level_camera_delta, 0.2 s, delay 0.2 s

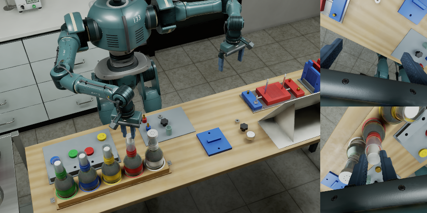R -162 1102 998, 0 100 0, -97 0 25, 24. L 286 1050 1375, 0 100 -1, -81 -1 -59, 110. Base. Camera 2169, -2 69 72, 100 3 0

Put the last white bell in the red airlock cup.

R500520500500500500496 B500500500
